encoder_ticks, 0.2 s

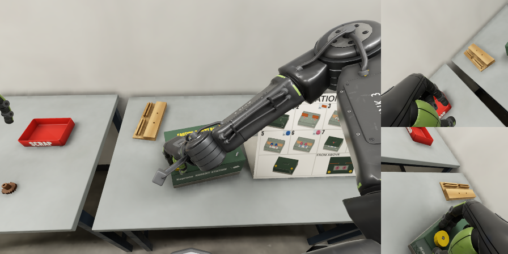R joints 102 24 -126 128 35 -59 101, 386 -29 120, 1 -1 -100, 90 43 0, 35, tips 15 22 124, 24 72 125, 6 71 125, -10 40 64, -22 40 57. L joints 110 82 -90 117 91 -71 17, 433 331 333, 0 0 -100, -94 34 0, 11, tips 15 -29 124, 15 -65 126, 6 -44 74, -10 -40 66, -21 -39 59. Torso joints 462. Base. Camera 99 -14 628, 64 -13 -76, -20 -98 0
3206,2324,616,3502,2450,1375,3197,35,15,22,124,24,72,125,6,71,125,-10,40,64,-22,40,57,3301,2977,1026,3377,3082,1241,2243,11,15,-29,124,15,-65,126,6,-44,74,-10,-40,66,-21,-39,59,462,0,0,2048

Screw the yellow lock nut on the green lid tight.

3282,2353,518,3452,2447,1699,2936,35,15,22,124,24,72,125,6,71,125,-10,40,65,-22,40,59,3300,2978,1025,3376,3081,1242,2242,10,15,-28,124,15,-65,126,6,-43,74,-10,-40,66,-21,-39,58,463,0,0,2048
